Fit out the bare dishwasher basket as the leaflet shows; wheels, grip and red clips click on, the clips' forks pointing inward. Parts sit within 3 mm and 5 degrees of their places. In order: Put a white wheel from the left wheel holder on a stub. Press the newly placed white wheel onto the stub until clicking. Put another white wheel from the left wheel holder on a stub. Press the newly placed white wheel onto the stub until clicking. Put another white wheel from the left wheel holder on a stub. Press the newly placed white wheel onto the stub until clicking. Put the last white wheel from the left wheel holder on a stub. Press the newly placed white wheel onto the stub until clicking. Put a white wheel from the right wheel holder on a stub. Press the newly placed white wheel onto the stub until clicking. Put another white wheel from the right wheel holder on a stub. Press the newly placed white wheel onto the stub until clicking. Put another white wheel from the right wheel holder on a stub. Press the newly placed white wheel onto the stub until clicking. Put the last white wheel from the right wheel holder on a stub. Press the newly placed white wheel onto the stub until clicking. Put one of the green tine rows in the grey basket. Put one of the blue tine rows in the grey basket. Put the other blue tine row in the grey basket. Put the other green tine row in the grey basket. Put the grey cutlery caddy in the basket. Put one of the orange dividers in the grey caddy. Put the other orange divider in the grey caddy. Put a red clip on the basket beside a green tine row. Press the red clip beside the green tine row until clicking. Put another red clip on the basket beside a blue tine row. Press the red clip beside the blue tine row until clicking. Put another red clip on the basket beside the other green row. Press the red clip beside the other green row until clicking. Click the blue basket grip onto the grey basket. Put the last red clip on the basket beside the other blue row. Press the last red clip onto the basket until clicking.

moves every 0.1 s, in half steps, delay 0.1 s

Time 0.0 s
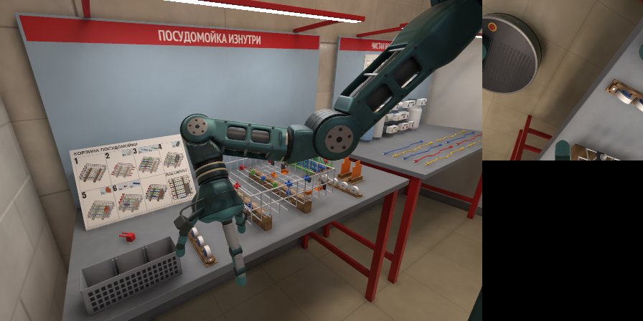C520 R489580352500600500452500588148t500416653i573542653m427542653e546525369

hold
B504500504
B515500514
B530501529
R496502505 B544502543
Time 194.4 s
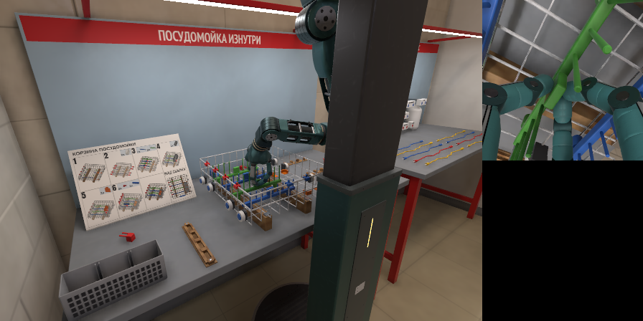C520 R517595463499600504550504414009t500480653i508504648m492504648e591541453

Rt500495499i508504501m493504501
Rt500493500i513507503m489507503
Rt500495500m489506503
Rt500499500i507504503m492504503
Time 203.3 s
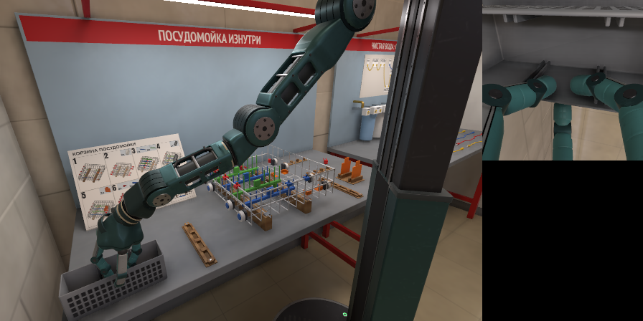C520 R426604361480597487598521503015t500485653i514508652m486508653e510524391

Ri496498500m504497500
Rt500501499i498499500m501499500
Rt500507496i492496496m508495495
Rt500511494i487493492m514492491
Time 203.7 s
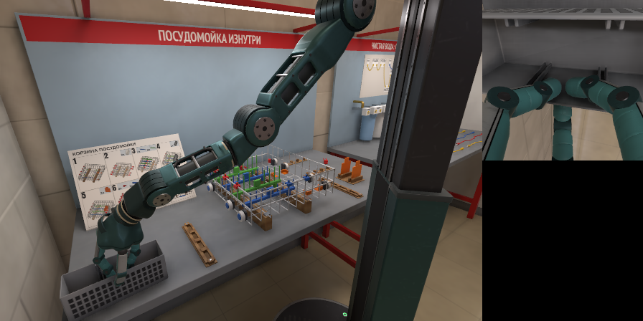C520 R426604361480597487598521503006t500490652i510506652m490506652e510524391

R500498500t500509495i490494493m512493492
R500490500t500510494i488493492m516491489
R500480500t500512493i487492491m519489487
R500470500t500513492i485491489m521488485
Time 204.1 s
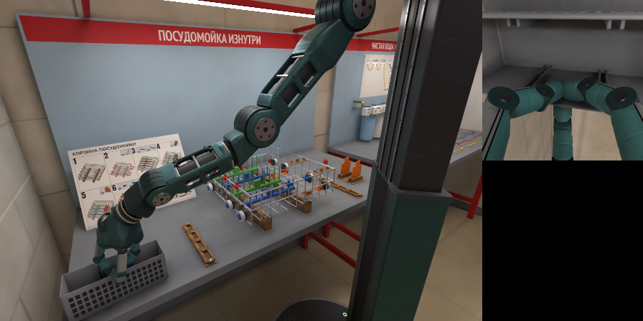C520 R426602361480597487598521503001t500493651i507504650m491505651e512525391

R500464500t500516490i482490486m522487484
R500464500t500517489i480489484m524486482
R500472500t500520487i477487481m527485478
R500486500t500522484i474485477m530483474
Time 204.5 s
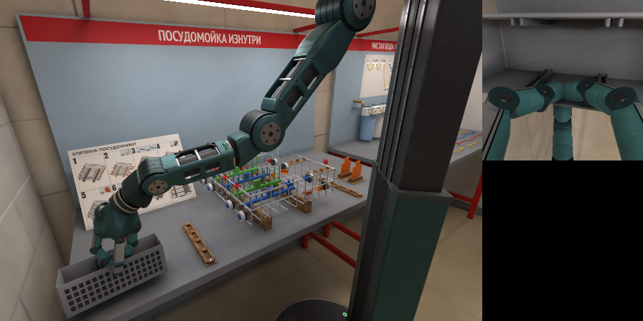C520 R426596361480597487598521503000t500493650i506504649m491505651e514527393

Rt500523484m531482473
hold
Rt500523484i473485476m531482473
R490490497t500523483m532482472
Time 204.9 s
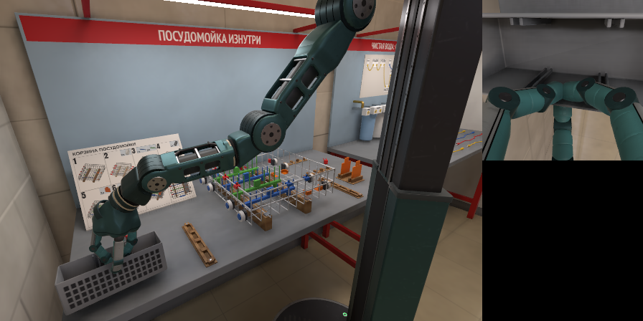C520 R426595361480597487598521503000t500494650i506503649m491505651e514527393

R473476491
R454462488
R446452485
R448452484t500524483i473484475m532481471
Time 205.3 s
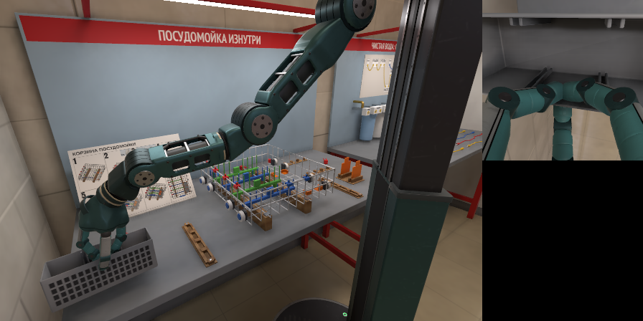C520 R418589358480597487598521503000t500494650i506503649m491505651e506519390

R458458487
R475472493
hold
R500496500
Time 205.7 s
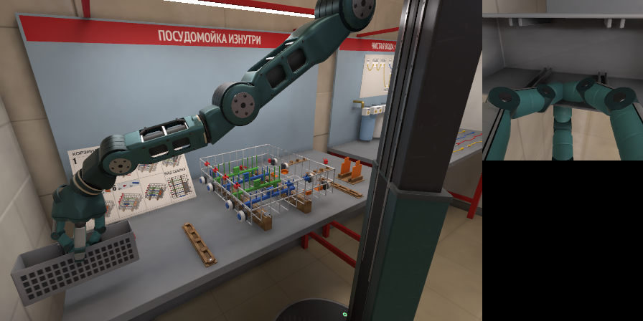C520 R412583356480597487598521503000t500494650i506503649m491505651e499509387

R500498500
hold
hold
B496500498
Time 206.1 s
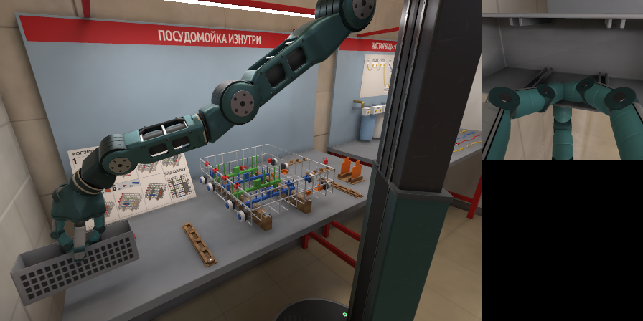C520 R412583356480597487598521503000t500494650i506503649m491505651e499509387

B483500490
B467501479
R508492501 B454501470
B451501469
